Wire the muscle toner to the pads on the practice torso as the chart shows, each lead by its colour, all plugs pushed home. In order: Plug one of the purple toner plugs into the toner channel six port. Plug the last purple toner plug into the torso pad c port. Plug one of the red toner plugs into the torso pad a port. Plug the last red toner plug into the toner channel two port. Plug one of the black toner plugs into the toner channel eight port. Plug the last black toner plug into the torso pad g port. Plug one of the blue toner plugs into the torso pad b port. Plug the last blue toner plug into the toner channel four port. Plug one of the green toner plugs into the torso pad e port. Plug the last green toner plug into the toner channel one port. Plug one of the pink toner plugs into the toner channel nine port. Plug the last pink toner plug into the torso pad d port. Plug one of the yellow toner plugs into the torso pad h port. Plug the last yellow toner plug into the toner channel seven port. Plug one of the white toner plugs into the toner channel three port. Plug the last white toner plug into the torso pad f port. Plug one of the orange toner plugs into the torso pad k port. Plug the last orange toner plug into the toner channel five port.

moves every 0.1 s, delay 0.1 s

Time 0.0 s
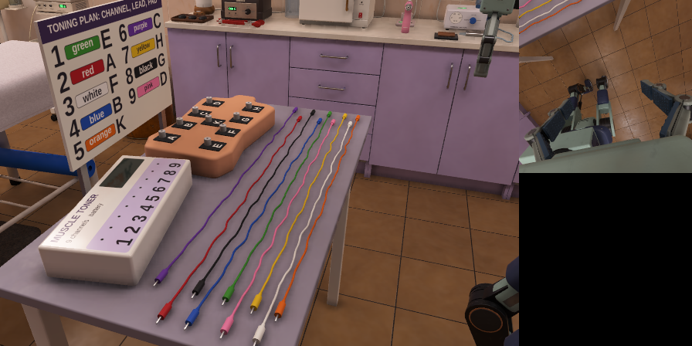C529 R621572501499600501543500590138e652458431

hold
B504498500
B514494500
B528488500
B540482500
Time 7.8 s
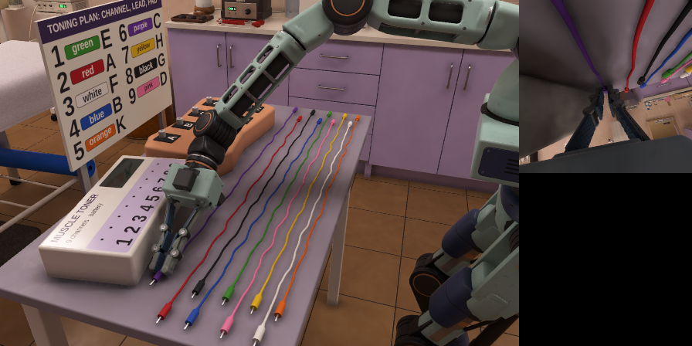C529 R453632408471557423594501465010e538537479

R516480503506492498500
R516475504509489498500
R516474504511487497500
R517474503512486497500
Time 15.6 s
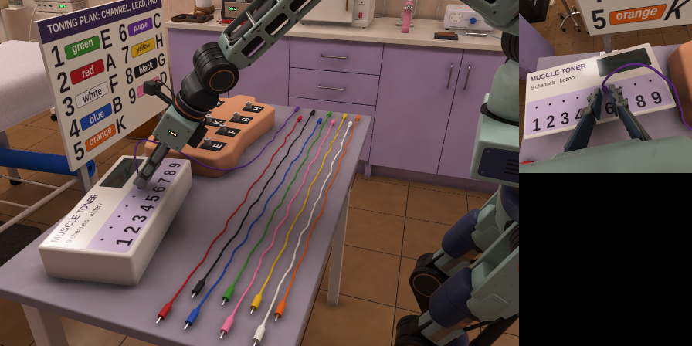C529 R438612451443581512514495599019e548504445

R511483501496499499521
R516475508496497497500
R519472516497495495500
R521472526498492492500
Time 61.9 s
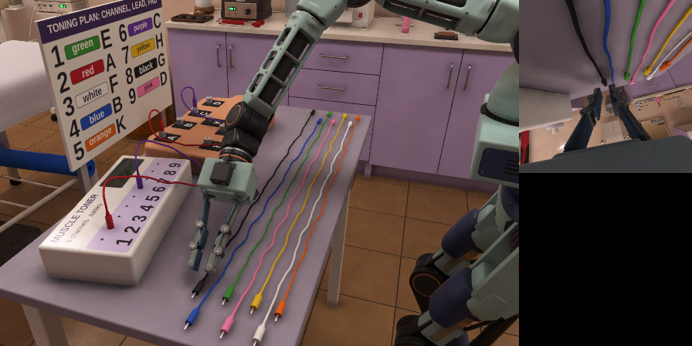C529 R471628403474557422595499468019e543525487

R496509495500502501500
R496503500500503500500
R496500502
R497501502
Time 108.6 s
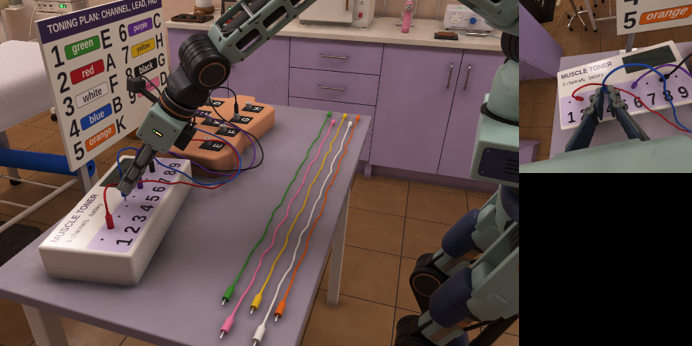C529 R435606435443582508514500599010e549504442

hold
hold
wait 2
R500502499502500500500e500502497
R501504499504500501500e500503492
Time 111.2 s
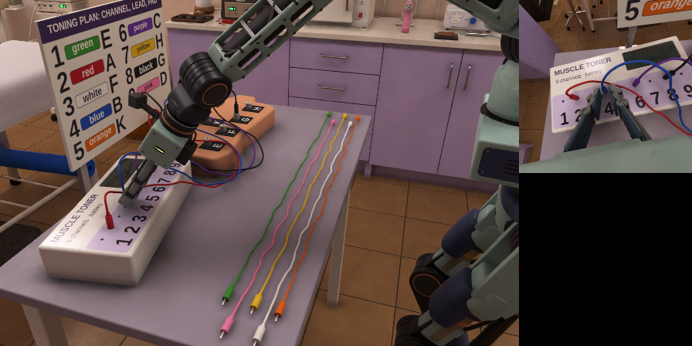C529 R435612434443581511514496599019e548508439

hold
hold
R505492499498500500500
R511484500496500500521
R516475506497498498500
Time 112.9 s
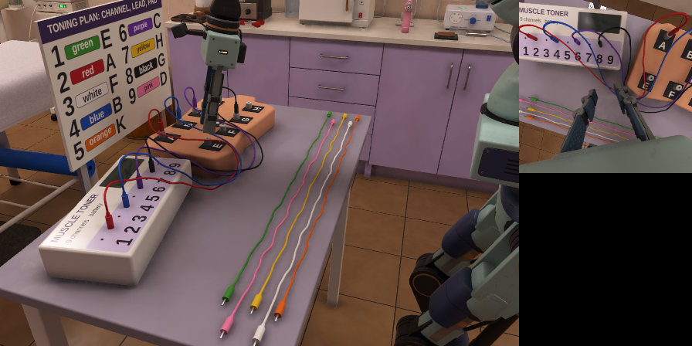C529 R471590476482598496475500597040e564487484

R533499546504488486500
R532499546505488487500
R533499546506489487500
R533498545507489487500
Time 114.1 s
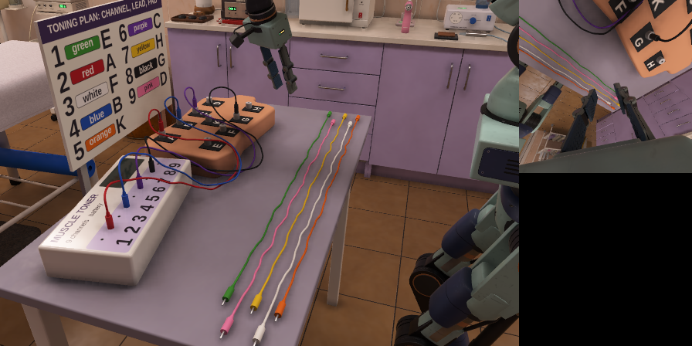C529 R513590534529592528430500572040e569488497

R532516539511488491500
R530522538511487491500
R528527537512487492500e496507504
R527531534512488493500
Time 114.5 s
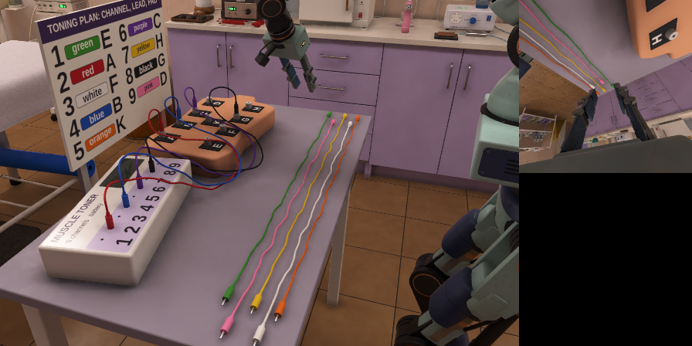C529 R527597552534581547418500558040e570488498

R527534532512489494500
R525536529512489495500
R524536527511489495500
R520534523509490496500
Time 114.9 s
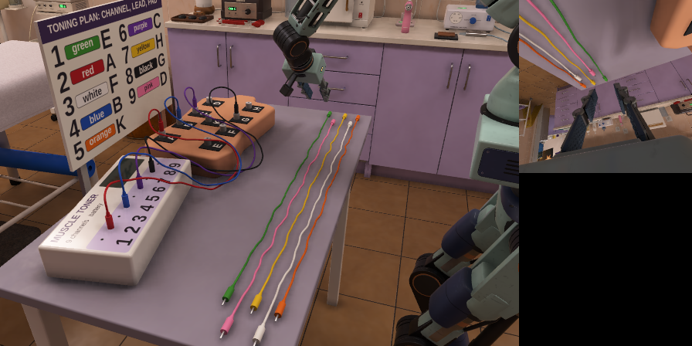C529 R539611566532568566410500543040e565494499

R515530517507492498500
R510521511505495499500
R505513506503497500500
R502507503
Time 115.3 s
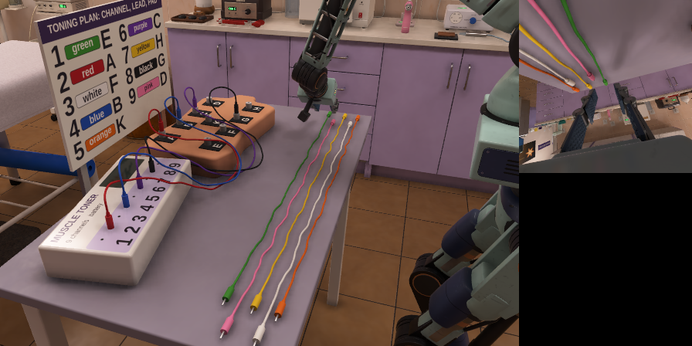C529 R546623574527559576406501533040e558503500

R501503501501500500500
hold
hold
hold
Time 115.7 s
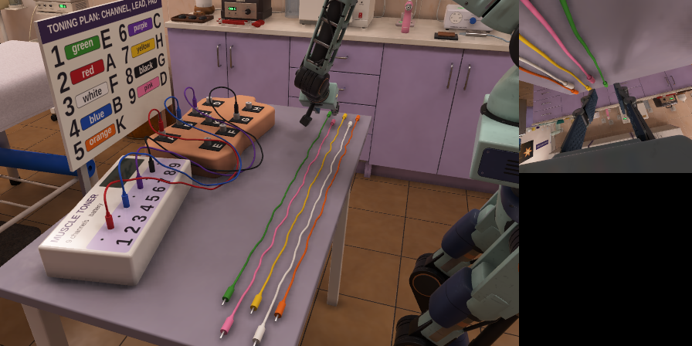C529 R547625575526557578405500532040e557505500

R504504511500500500479
R508508523e505508516
R511510529e506510519
R510511526
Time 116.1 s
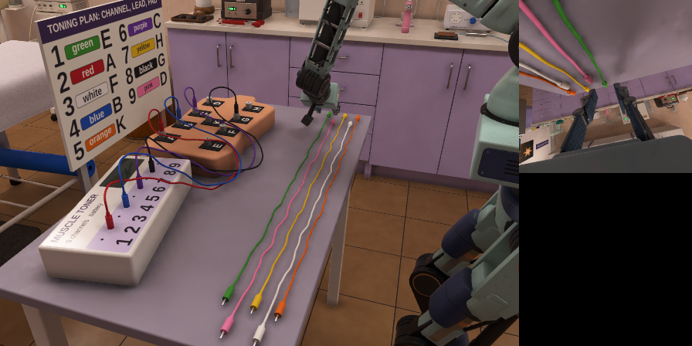C529 R549627582527557578405500532040e558507503

R506513517500500501500
R503514509
R501510502500500500500
hold
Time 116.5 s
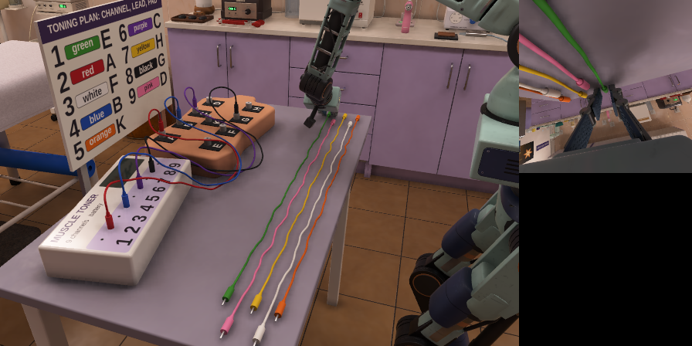C529 R551632588527557578405500533019e558512508

R500504500499500500481
hold
hold
hold
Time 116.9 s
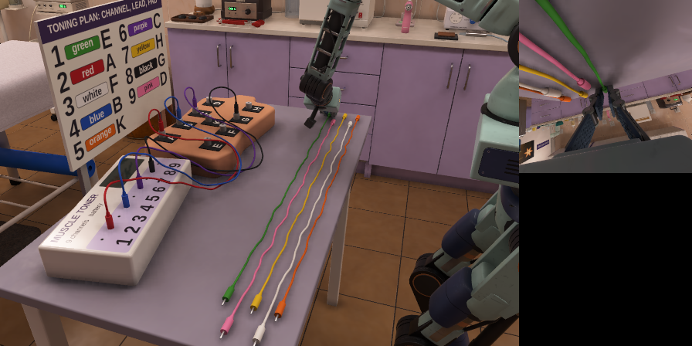C529 R552632588527557578406500533011e558513508

hold
hold
hold
hold
R495493498497502501500
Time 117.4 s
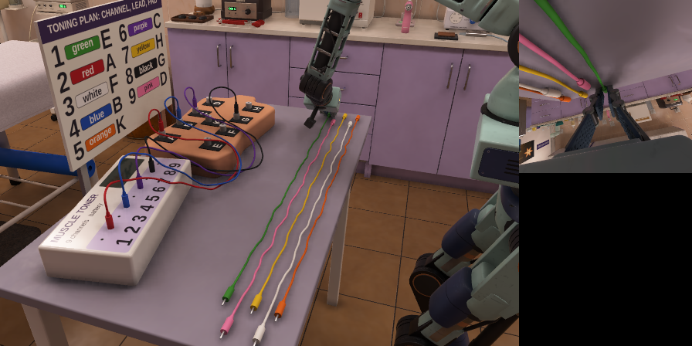C529 R552632588527557578406500533010e558513508

R492483495495504502500
R489471493494507503500
R487466489491510504500
R483463487489512505500
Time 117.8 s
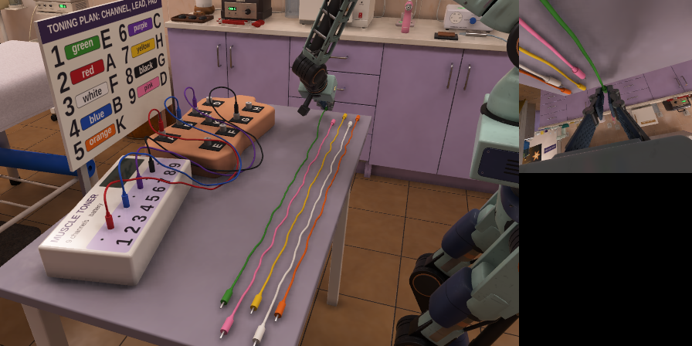C529 R548624586530563571408499540010e562506508

R483462487489514506500
R482462486488514506500
R482462485488514507500
R482463485489514508500
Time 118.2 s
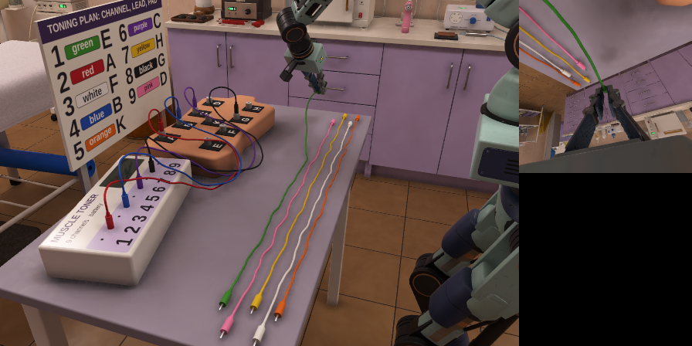C529 R540607580536577553418500557010e570496509

R482464484489515509500
R481467483490514509500
R480469482490514509500
R479473481491514510500
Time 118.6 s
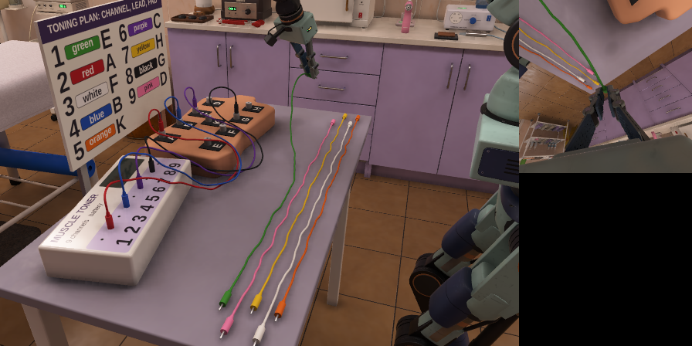C529 R532592572533588533431499572010e576492510

R478476479491515511500e507499505
R477480478492515511500
R476483477492514511500
R474487475493514512500
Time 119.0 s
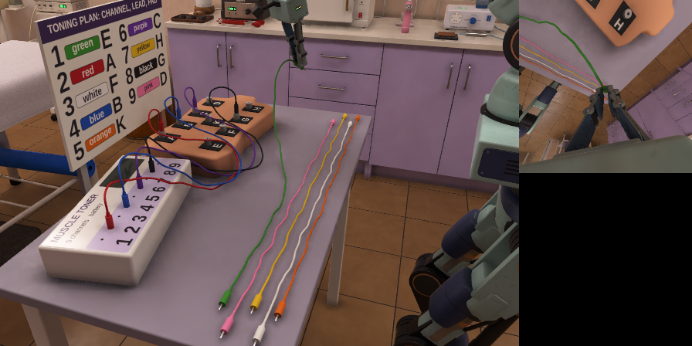C529 R523583563523596515448499586010e579491511

R473490474494514512500
R473494473494514513500
R471497471495514513500
R470499469496513513500
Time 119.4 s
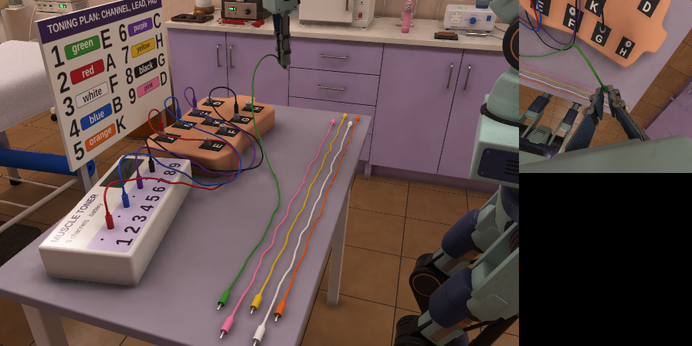C529 R511579552507600503467500595010e580488510

R469501468496513514500
R470502469497514514500
R469501469498514514500
R468501467499514514500
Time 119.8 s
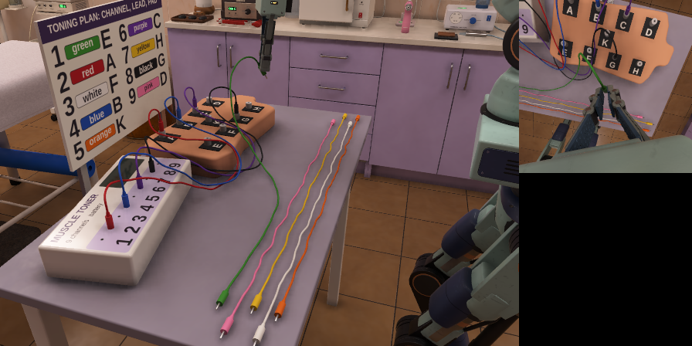C529 R498579538487599499488500599010e582484506

R469502467499514514500
R469502467500513514500
R469503467501513514500
R469505468502514514500
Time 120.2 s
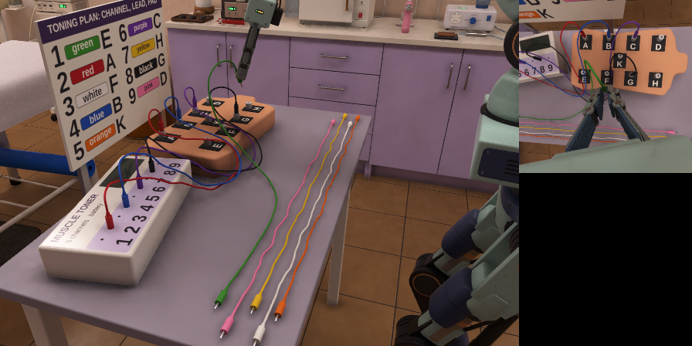C529 R484580524467594503508500600010e583479499

R469508469503514513500
R472516471503513512500
R476523475503511511500
R483530482503508509500
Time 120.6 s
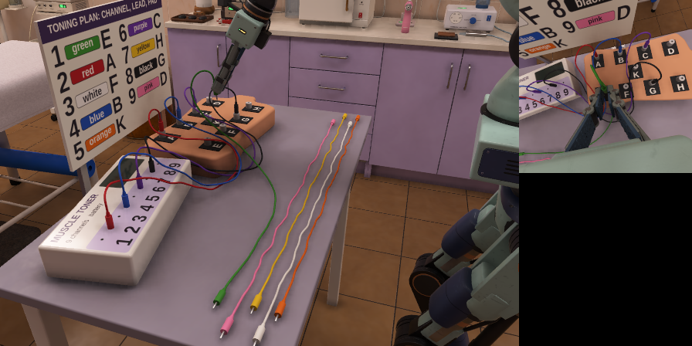C529 R472585511452586514528500596010e578477486

R490534489503505506500
R495535495502503503500
R498532498
R500523499
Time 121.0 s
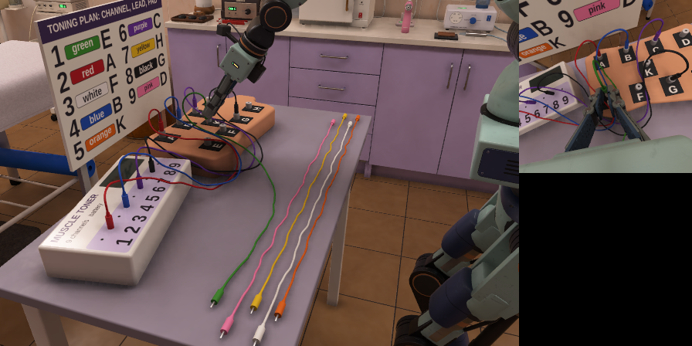C529 R467599507446582520535500594010e567481475

R500514500
R500507500
R500503500
R500501500
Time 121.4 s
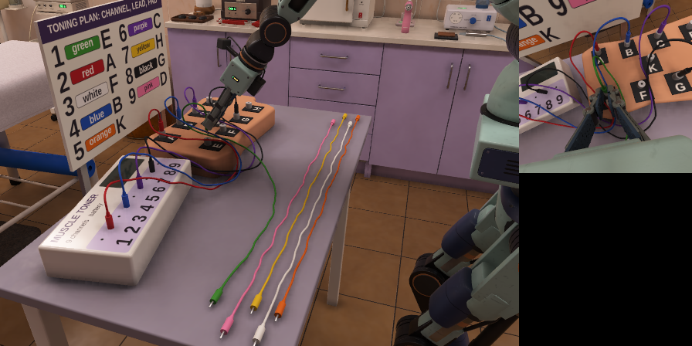C529 R467605506446582520535500594010e563485474

hold
hold
hold
hold
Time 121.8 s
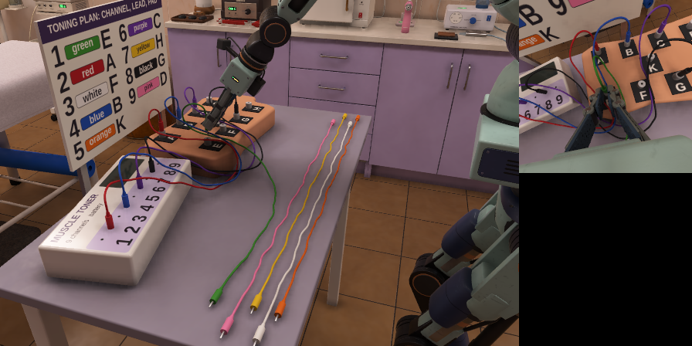C529 R467605506446582520535500594010e563485474

R500502500500501501500
R500504499
R500506499
R500506500
R499508500
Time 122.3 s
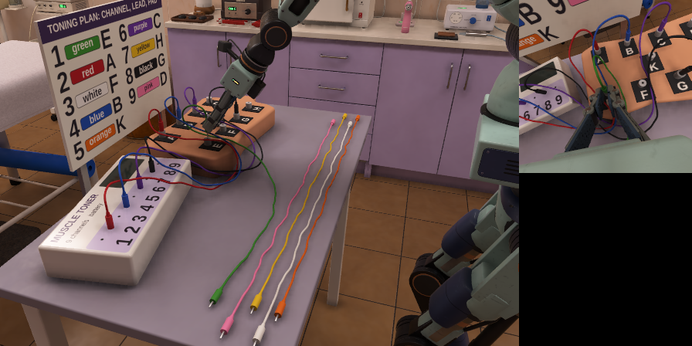C529 R467606506446582520535500594010e562486473

R500509500
R501512500
R502515500
R503515499
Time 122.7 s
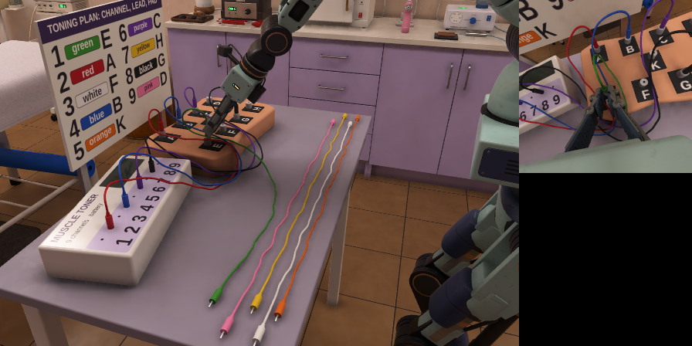C529 R467609506445581520535500594010e560488472

R503517499
R503515499
hold
R502508500
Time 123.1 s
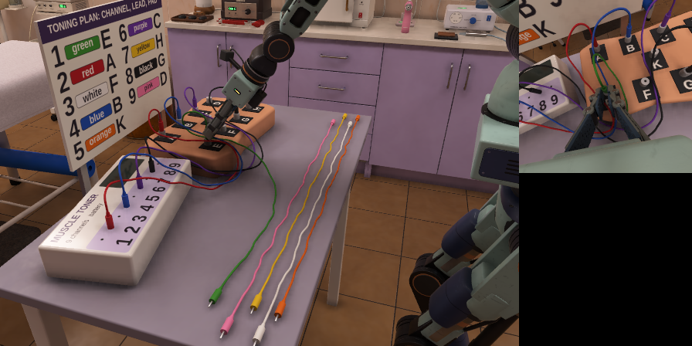C529 R467611506443580521535500594010e559489471

R501504500
R501501500
R501500500
R501499500
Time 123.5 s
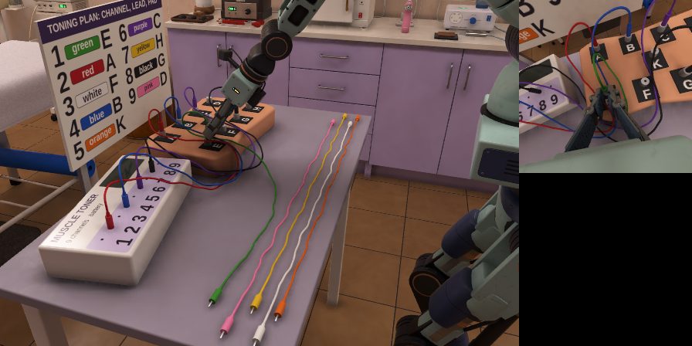C529 R467611506445581520535500594010e559488472

hold
hold
R501499500500500500510
R501499500500500500508
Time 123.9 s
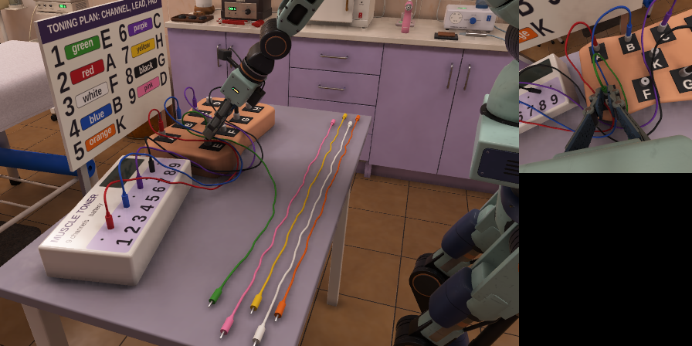C529 R467611506446581520535500594010e559488472

hold
hold
hold
hold
R504492498
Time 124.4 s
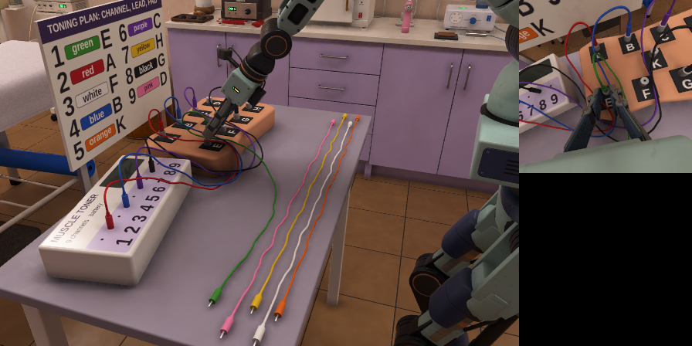C529 R467610506446581520535500594019e560488472

R509484495500501499521
R511475490499503497500
R510472486498506494500
R507472481496510491500
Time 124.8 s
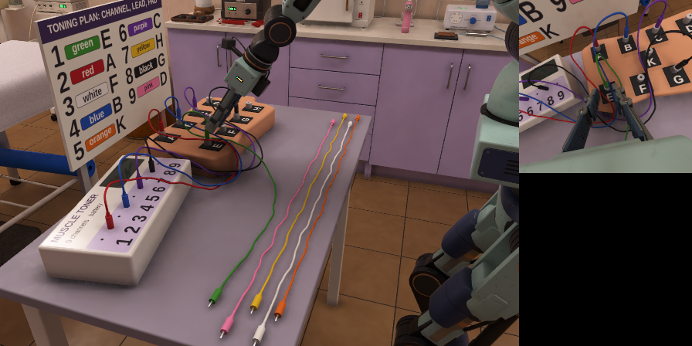C529 R471603503448583521538500592036e564483470

R504474476495512489500e507492487
R503479472494513488500
R503483471493513488500
R502488468492513488500
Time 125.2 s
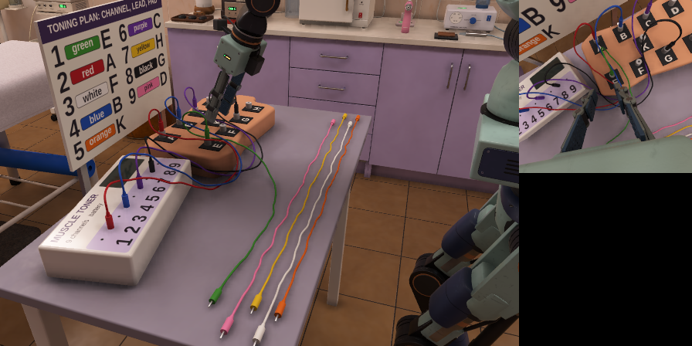C529 R473592493466592521554500584040e568479464

R502491466492514489500
R502494465491514489500
R502495465490514490500
R502497466490514490500
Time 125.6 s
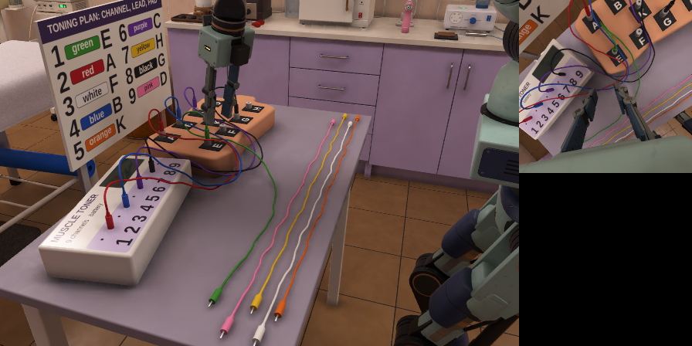C529 R474588478485598514570500572040e564482460

R502499465490513491500
R502500465489513492500
R503500466488514492500
R503502467488514492500
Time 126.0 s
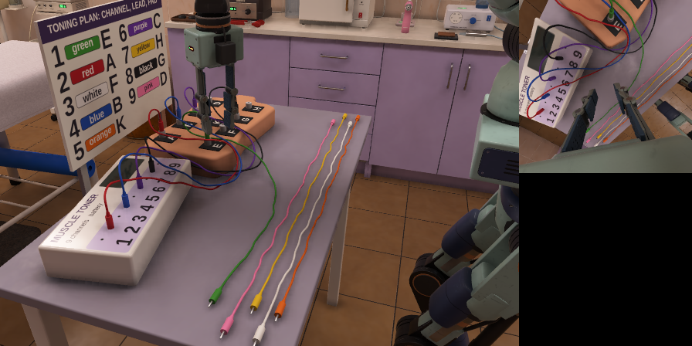C529 R475588463500600500583500556040e558488459

R502504467488513493500
R503506468487514494500
R503508470487514495500
R503511471487514496500
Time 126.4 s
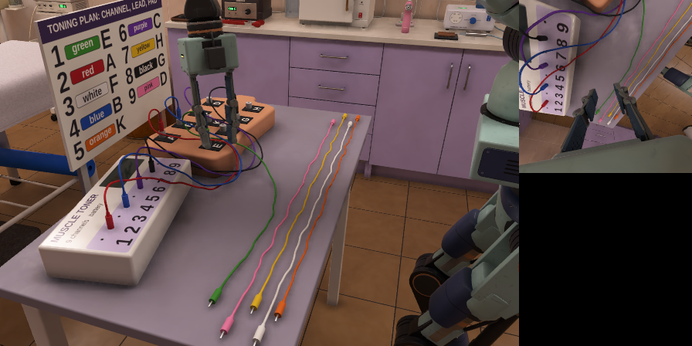C529 R476589449508598481593500538040e554493460

R504514472487514496500
R504515473486513497500
R504517474486513498500
R504520474486514499500
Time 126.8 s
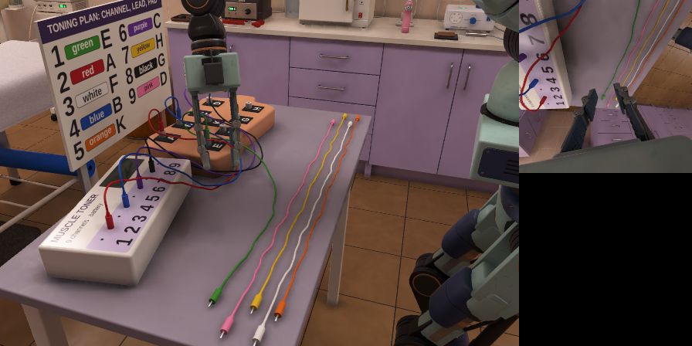C529 R478596437507592461598500518040e552496463

R504522475486514499500
R504523476486513500500
R504524476486513500500
R505524476486514501500
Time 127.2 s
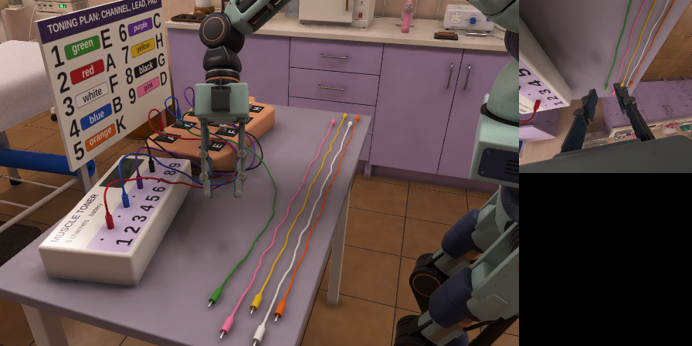C529 R480605426499581442600500498040e551497468

R505525475486514502500
R505525476486514503500
R505524477487513503500
R505523480489512503500
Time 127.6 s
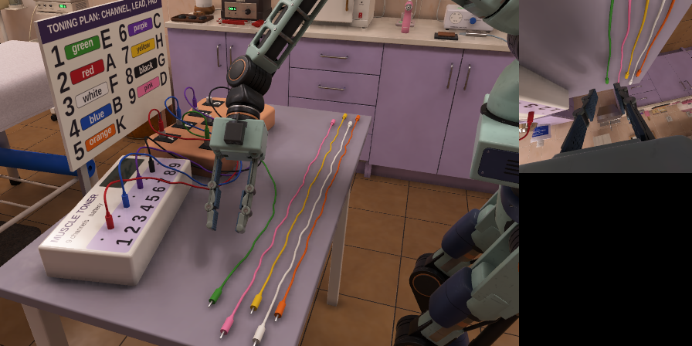C529 R482616415483568428597500477040e550503478

R504522483491510503500
R503516489494506503500
R502510494496503502500
R501505497498502501500
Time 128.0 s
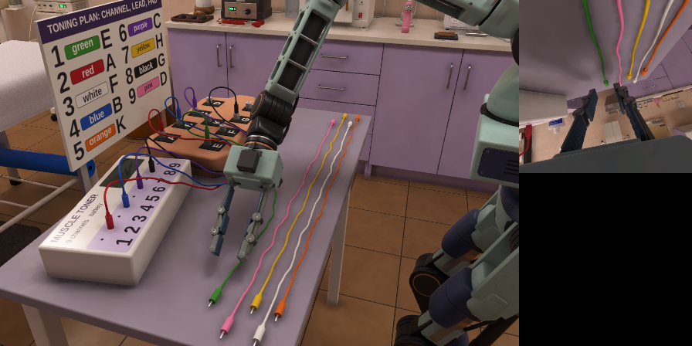C529 R483625409472558424594500466040e548514490

R501503498
hold
hold
hold
R495504489500500501479
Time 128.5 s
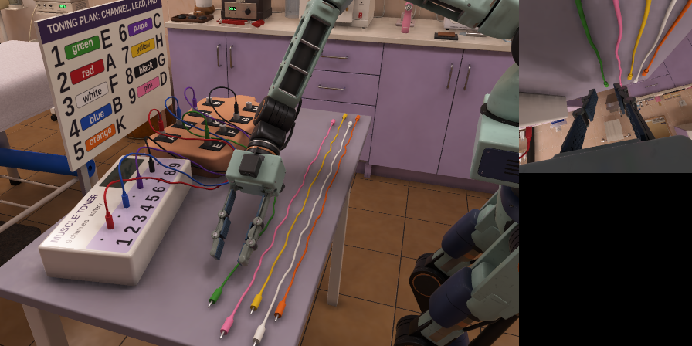C529 R483626409471557423593500464040e548517492

R491508477500501501500
R490510471
R491510474
R494512482500501500500
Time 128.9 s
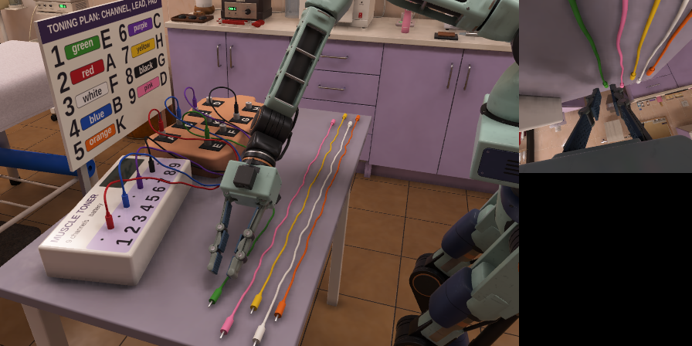C529 R480629401470557424593500464018e544521489

R497514491
R499509498
R500503500
R500503500500500500481
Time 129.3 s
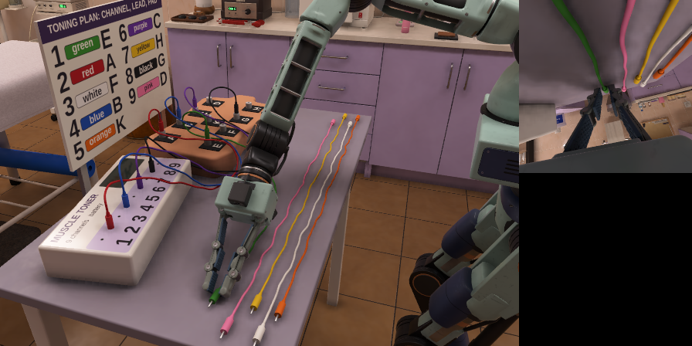C529 R479633396470557424593500463018e542527486

hold
R501503500501500499500
R502503500501500499500
hold
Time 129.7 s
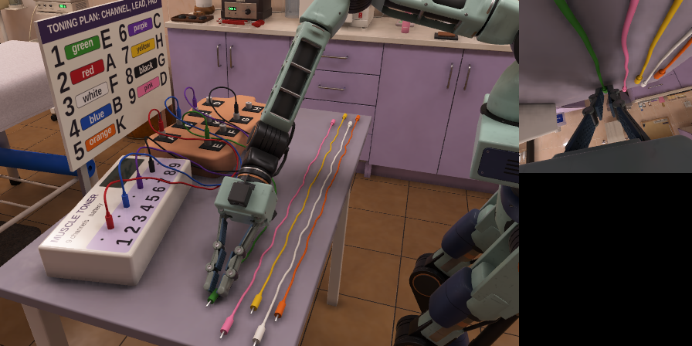C529 R478633396469557424593501463011e542527486

hold
hold
hold
R503494501502497498500
R504486501504495498500
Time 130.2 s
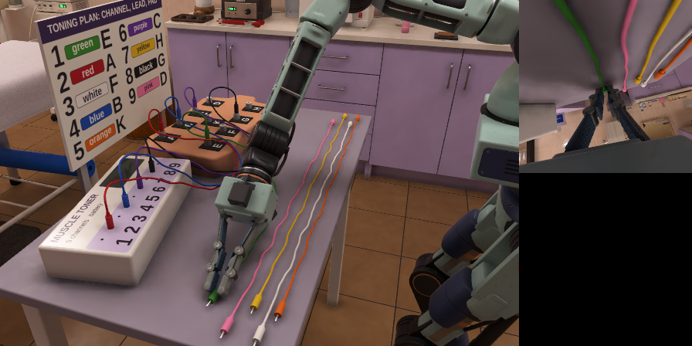C529 R478633396469557424593501463011e542527487

R503477500506492498500
R504475501508489497500
R504473502510487497500
R504473502511485498500
